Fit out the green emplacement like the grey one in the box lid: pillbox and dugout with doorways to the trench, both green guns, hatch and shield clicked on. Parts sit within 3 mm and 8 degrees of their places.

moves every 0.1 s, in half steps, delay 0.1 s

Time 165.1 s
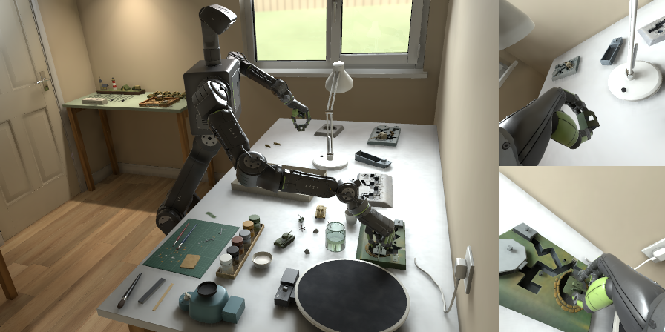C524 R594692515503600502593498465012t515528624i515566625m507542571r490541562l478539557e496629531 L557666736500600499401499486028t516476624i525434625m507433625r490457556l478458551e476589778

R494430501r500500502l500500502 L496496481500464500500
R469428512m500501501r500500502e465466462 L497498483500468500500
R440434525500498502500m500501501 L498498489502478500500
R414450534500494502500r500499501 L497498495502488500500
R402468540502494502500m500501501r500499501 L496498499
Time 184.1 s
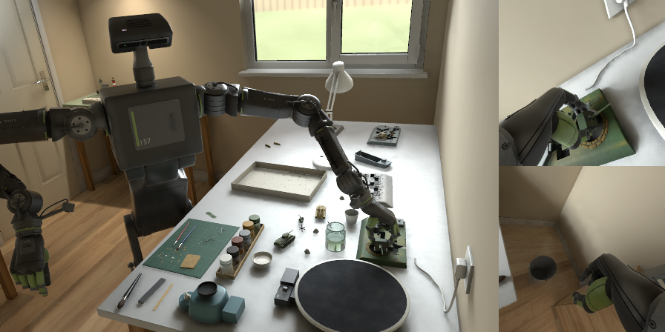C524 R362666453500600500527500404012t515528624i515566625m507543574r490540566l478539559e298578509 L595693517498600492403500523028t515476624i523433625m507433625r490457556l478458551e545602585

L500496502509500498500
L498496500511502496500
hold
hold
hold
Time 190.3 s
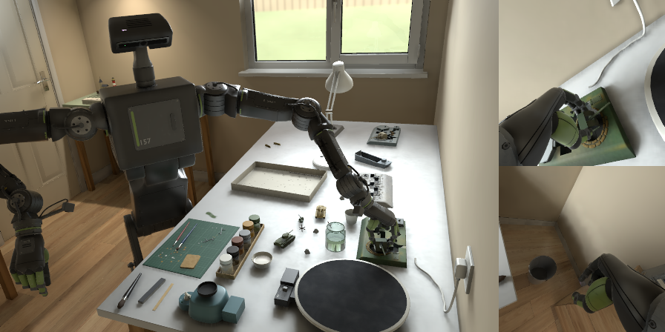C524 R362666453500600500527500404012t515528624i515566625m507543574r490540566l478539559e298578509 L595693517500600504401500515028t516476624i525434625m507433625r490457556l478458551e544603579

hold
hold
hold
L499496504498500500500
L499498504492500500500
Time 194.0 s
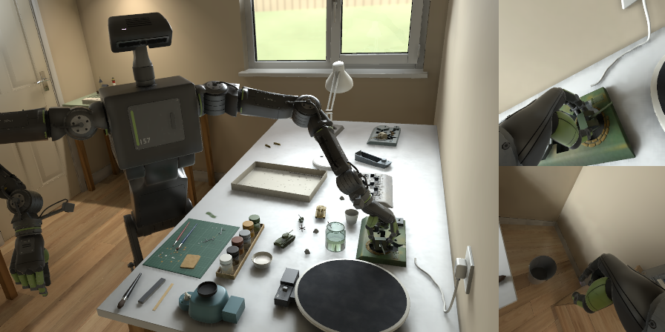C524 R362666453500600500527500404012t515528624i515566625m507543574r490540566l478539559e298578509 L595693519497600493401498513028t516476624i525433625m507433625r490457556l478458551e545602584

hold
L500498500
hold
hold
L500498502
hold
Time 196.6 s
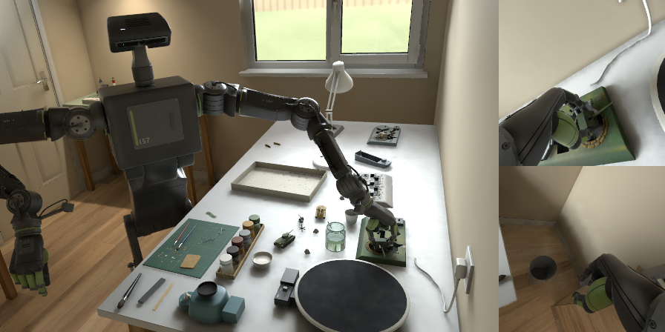C524 R361666453500600500527500404012t515528624i515566625m507543574r490540566l478539559e298578509 L595694519499600500401499512028t516476624i525434625m507433625r490457556l478458551e544604581

L499494506500500500500
hold
hold
L498496502
hold
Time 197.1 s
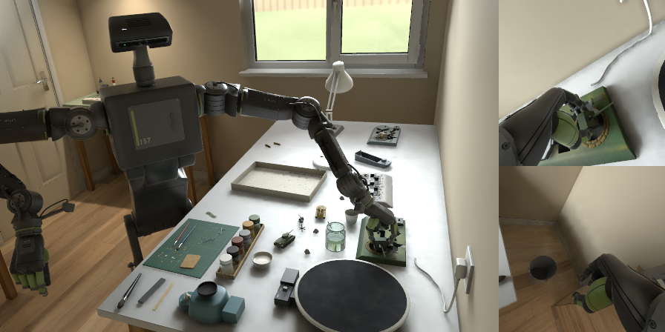C524 R362666453500600500527500404012t515528624i515566625m507543574r490540566l478539559e298578509 L595694519499600500401499512028t516476624i525434625m507433625r490457556l478458551e544603582

hold
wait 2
L500498502498498500500
L499498504
L499498504498496502500
hold
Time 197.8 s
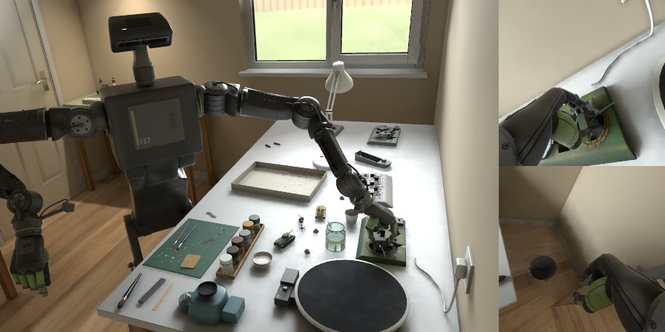C524 R362666453500600500527500404012t515528624i515566625m507543574r490540566l478539559e298578509 L595693520499600499401499511028t516476624i525434625m507433625r490457556l478458551e544603582

L499498504500496500500
L499498504500494500500
hold
L500498502500498500500
hold
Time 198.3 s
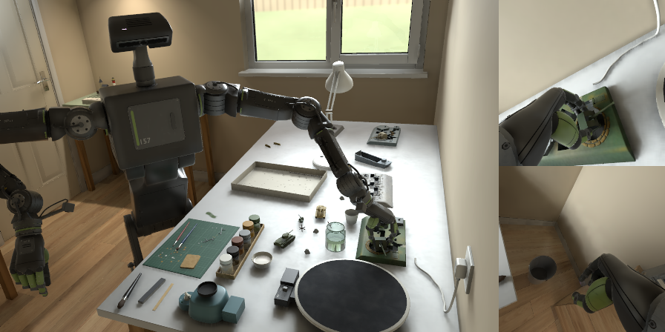C524 R362666453500600500527500404012t515528624i515566625m507543574r490540566l478539559e298578509 L595693520498600498400498507028t516476624i525434625m507433625r490457556l478458551e544603582

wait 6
L498496502502500498500
L498496502504500499500
L498500500504500499500
L498504500504500499500
L498506502e498498489
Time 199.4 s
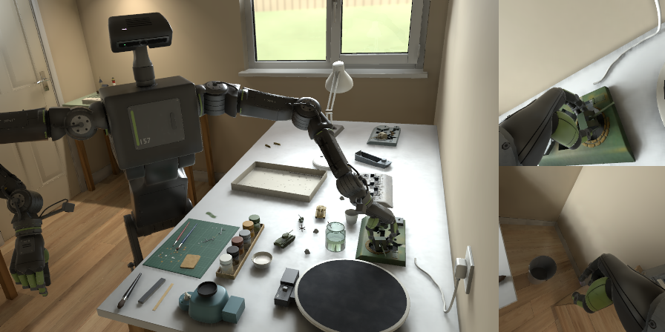C524 R362666453500600500527500404012t515528624i515566625m507543574r490540566l478539559e298578509 L595694520499600501400499507028t516476624i525434625m507433625r490457556l478458551e544603581

L500508502500500500500
L500512502
L497516504
L497518504
L499522504500500502500
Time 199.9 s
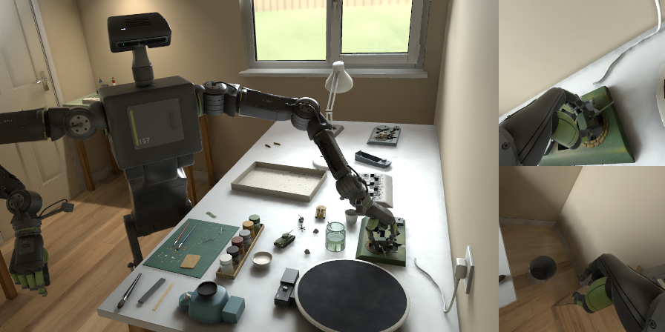C524 R361666453500600500527500404012t515528624i515566625m507543574r490540566l478539559e298578509 L595694520500600501400500507028t516476624i525434625m507433625r490457556l478458551e544603579

hold
L497524504
hold
L497522504
L497514504500500500500
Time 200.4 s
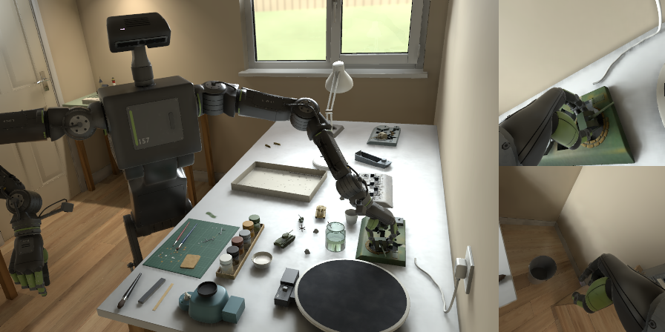C524 R361666453500600500527500404012t515528624i515566625m507543574r490540566l478539559e298578508 L595694520499600500400499506028t515476624i525434625m507433625r490457556l478458551e544603579

L497506505
L499500504498502502500
L499494504
hold
hold
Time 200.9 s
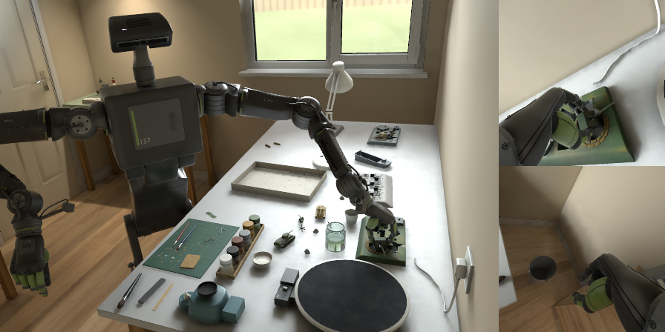C524 R362666452500600500527500404012t515528624i515566625m507543574r490540566l478539559e298578509 L595694520499600499400499507028t516476624i525434625m507433625r490457556l478458551e544603582

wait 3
Lt503465487
hold
hold
L500494502
L500492502
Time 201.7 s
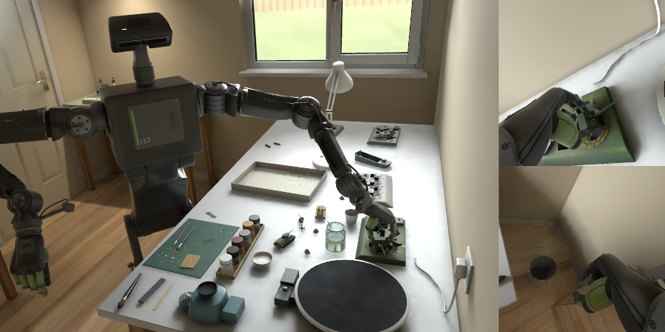C524 R362666453500600500527500404012t515528624i515566625m507543574r490540566l478539559e298578509 L595694520499600499400499507028t515476624i525434625m507433625r490457556l478458551e544602582

L498492500
L498494498
L498496498
L498498498
L498498498
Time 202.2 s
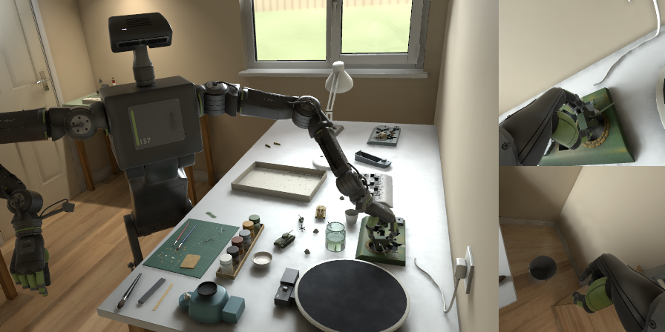C524 R362666453500600500527500404012t515528624i515566625m507543574r490540566l478539559e298578509 L595692520499600499400499507028t515476624i525434625m507433625r490457556l478458551e545602582

L498498498
hold
hold
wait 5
L498500502
hold
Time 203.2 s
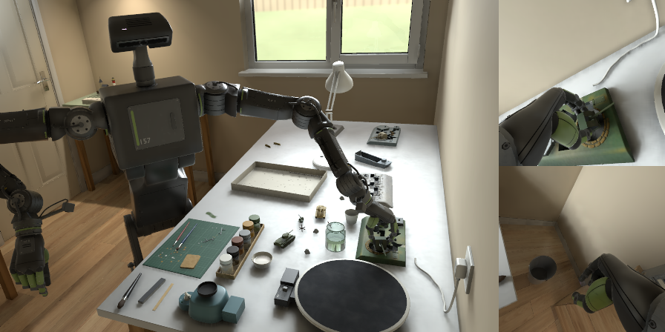C524 R362666453500600500527500404012t515528624i515566625m507543574r490540566l478539559e298578509 L595692519499600499400499507028t515476624i525434625m507433625r490457556l478458551e544602581

L497500504
L497500504
L498500502500506500500
L498498502500516500500
L500498502500524500500
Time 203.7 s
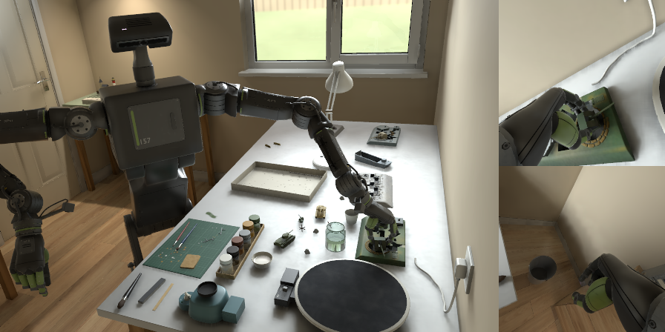C524 R362666453500600500527500404012t515528624i515566625m507543574r490540566l478539559e298578509 L595693519499600499401499511028t515476624i525434625m507433625r490457556l478458551e544602582

L502498502500530500500
L502498502498534500500
L500498500498538502500
L500498500500538502500
L500498500500538500500e503492507
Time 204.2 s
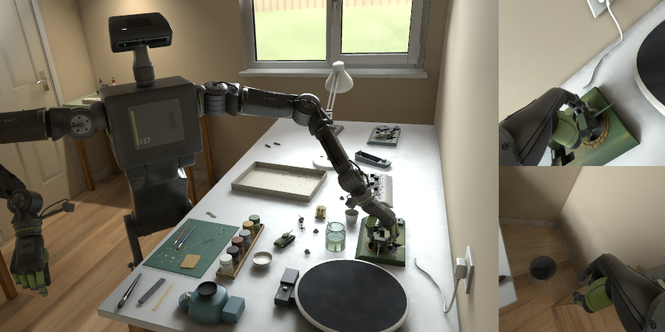C524 R362666453500600500527500404012t515528624i515566625m507543574r490540566l478539559e298578509 L595693519498600499407499538028t515476624i525434625m507433625r490457556l478458551e545601587

L500498502500538500500
L500496502500536500500
L500496502500536500500
L500498500500536500500
L498498500498534500500
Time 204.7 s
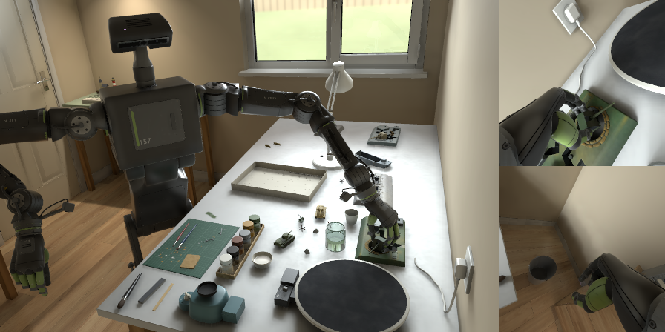C524 R362666453500600500527500404012t515528624i515566625m507543574r490540566l478539559e298578509 L595693519498600500426499567028t515476624i525434625m507433625r490457556l478458551e546600588

L498498500498534500500
L500496502500532500500
L498496502500528500500
L498500502500522500500
L498504502500514500500
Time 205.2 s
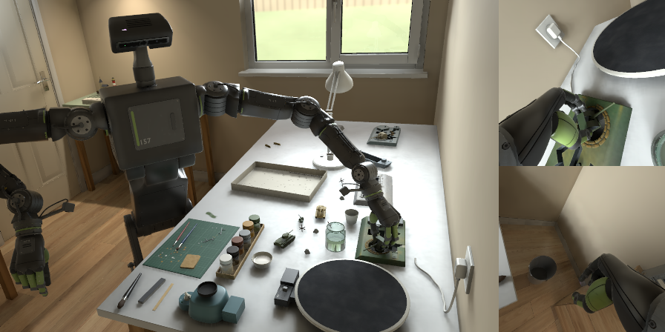C524 R362666453500600500527500404012t515528624i515566625m507543574r490540566l478539559e298578509 L595693519498600499449500586028t515476624i525434625m507433625r490457556l478458551e545605591

hold
L498498500500502500500
hold
hold
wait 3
Lt503475492i497513496m499512495
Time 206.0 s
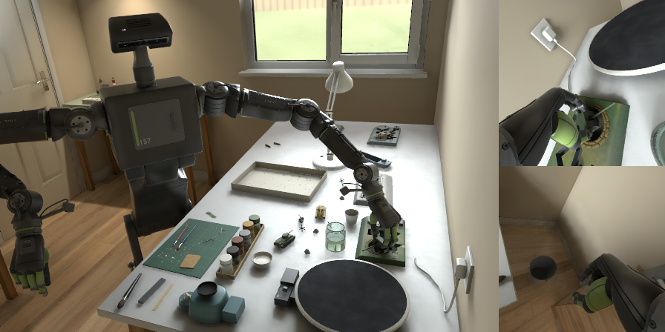C524 R362666453500600500527500404012t515528624i515566625m507543574r490540566l478539559e298578509 L595694519498600499455500589028t515476624i525434625m507433625r490457556l478458551e544607590

Lt501492499i499504499m500504499
Lt500501500i500499500m500499500
Lt500503500i501497500m500497500
Lt500504500i501494500m500495500
Li500493500m500494500r500502504l500502504
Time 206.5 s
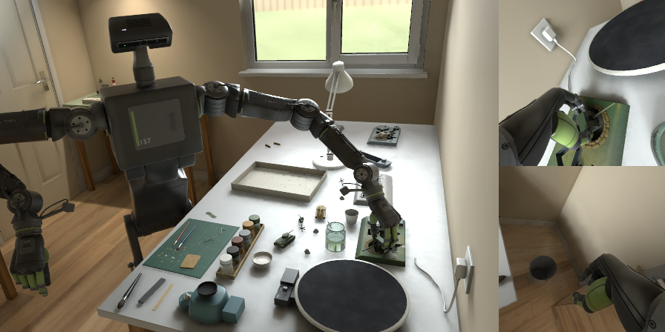C524 R362666453500600500527500404012t515528624i515566625m507543574r490540566l478539559e298578509 L595694519498600500455499589034t515480624i525431625m507431625r490457556l478458551e544607590

Lt500501500i499496500m499496500r500501504l500501503
L498498502t500499500m499499500r500503504l501503504
L498494502r500501505l501502503
L500478502r500501505l501501503
L500460502r500499503
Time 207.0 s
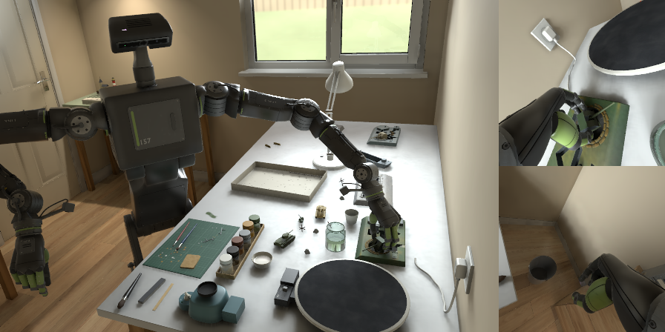C524 R362666453500600500527500404012t515528624i515566625m507543574r490540566l478539559e298578509 L595694519498600500455499589040t515481624i524426625m506426625r490460562l479462556e544607590

L500448502r500500502l500500501
L500438502l500500501
L498428500500500498500
L498424500l500499501
L498438502
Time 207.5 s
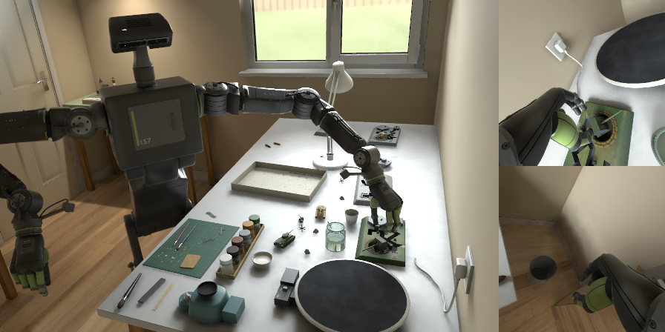C524 R362666453500600500527500404012t515528624i515566625m507543574r490540566l478539559e298578509 L595677519499600500455500589039t515480624i524426625m506427625r490460566l479462559e546598596

L500458502
L500478500
hold
hold
L498498502
hold
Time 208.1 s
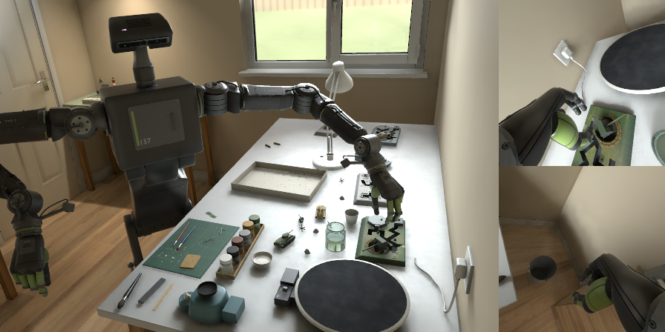C524 R362666453500600500527500404012t515528624i515566625m507543574r490540566l478539559e298578509 L595670519499600500455500589039t515480624i524426625m506427625r490460566l478461559e546595599

Lt500504501i499495501m500505498
Lt499514502i496484502m499520485
Lt500524500i495474500m499526469
Lt500526498i494476497m500522457
Li494486496m501510470
hold
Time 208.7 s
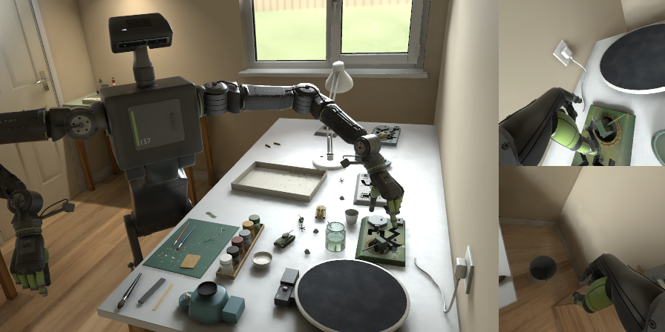C524 R362666453500600500527500404012t515528624i515566625m507543574r490540566l478539559e298578509 L595670519499600500455500589065t515507624i518398625m505456585r490460566l478461559e546595600

Lm501500494
hold
hold
Lm500500499
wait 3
L482498517500488500500t500489501i500506500
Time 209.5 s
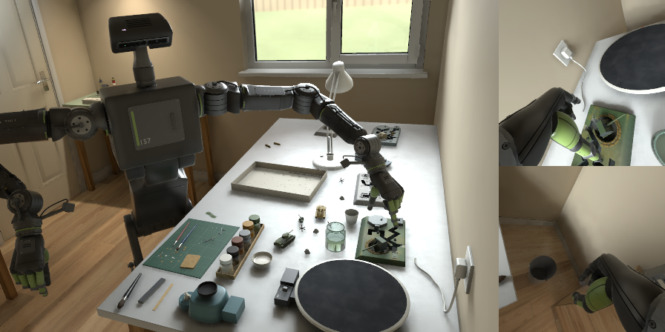C524 R362666453500600500527500404012t515528624i515566625m507543574r490540566l478539559e298578509 L595670519499600500455500589069t515512623i515399625m506457575r490460566l478461559e546595600

L465498532500476500500t500484501i500511500
L453496542500468500500t500486501
L446498546500462500500t500488500i500510500
L441500551500458500500t500487500i500512500
L433500558500450500500t500488500i500512500
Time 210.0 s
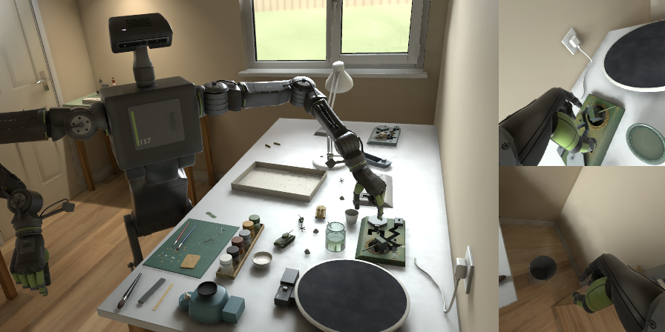C524 R362666453500600500527500404012t515528624i515566625m507543574r490540566l478539559e298578509 L584670529499600500433499574043t515493625i515413626m506457575r490460566l478461559e544591611

L426498565500444500500t500494500i500505500m500500499
L424502566500446500500t500501500i500502500
L423506568500448500500t500499500i500504500
L423512568500448500500t501485498i502518497m500500498r500499498l501500499
L423518568502450500500t500498500i500503500m500500501r500500501l501500500
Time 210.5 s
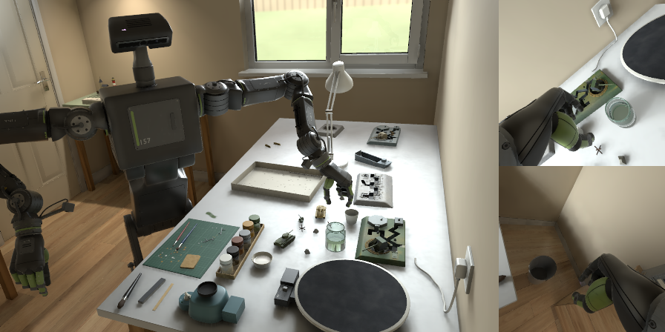C524 R362666453500600500527500404012t515528624i515566625m507543574r490540566l478539559e298578509 L564671547500600499406500533029t515484625i515425625m507457574r490460566l478461559e539589624

L425522569502452500500t500502500i500495500r500500501
L425524569502452500500i499491501l500500501
L425526569502452502500
L430532564502456502500
L440544553502464500500
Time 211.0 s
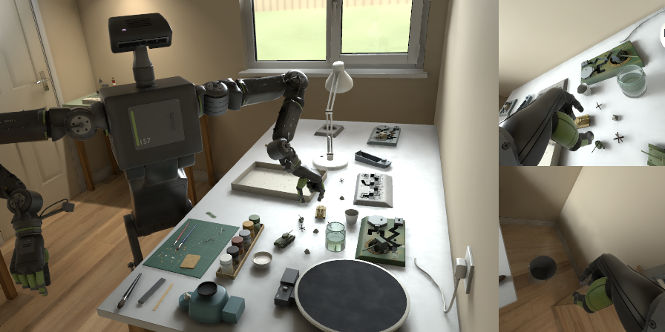C524 R362666453500600500527500404012t515528624i515566625m507543574r490540566l478539559e298578509 L544677566500600499401500488028t515483624i515424625m507457575r490460566l479461560e539589625

L458552538502474500500
L480548518502486502500
L495534505
L500516502
hold
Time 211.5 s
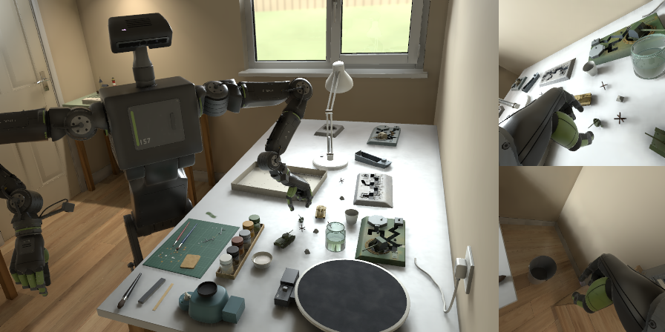C524 R362666453500600500527500404012t515528624i515566625m507543574r490540566l478539559e298578509 L536689572499600500404499473028t515483624i515424625m506457575r490460566l479461560e542594618

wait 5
L500500500
hold
L500512498500498500500
L503528495500498498500
L504538493500498498500
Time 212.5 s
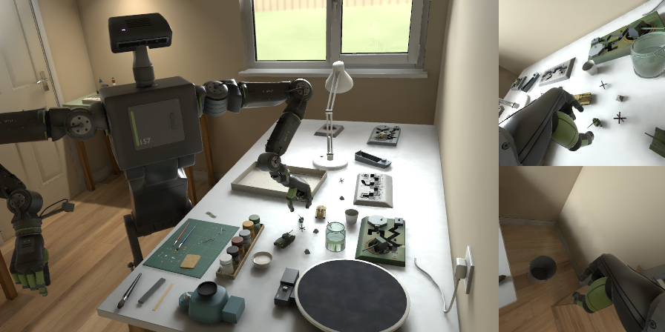C524 R362666453500600500527500404012t515528624i515566625m507543574r490540566l478539559e298578509 L536690572499600500404499472028t515483624i515424625m506457575r490460566l479461560e542595617

L504540493500496498500
L503532495
L500522498
L500516502
L500512502
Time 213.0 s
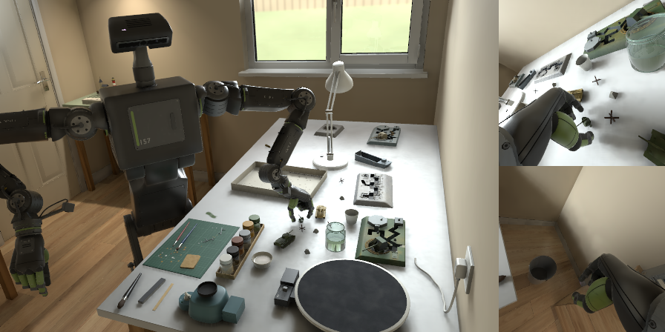C524 R362666453500600500527500404012t515528624i515566625m507543574r490540566l478539559e298578509 L537700570500600500405500470028t515483624i515424625m506457575r490460566l479461560e543601610

L500508500
L500504500
hold
L500504500500500500500
hold
L500498502
L500490502
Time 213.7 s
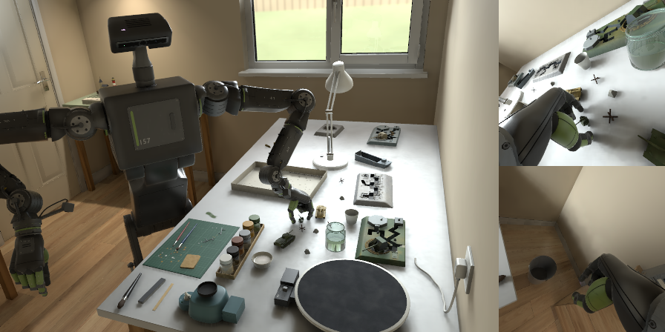C524 R361666453500600500527500404012t515528624i515566625m507543574r490540566l478539559e298578509 L537701570500600500405500470027t514482624i515424625m506457575r490460566l479461560e543602609

L502488500
hold
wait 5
L500500500
hold
hold
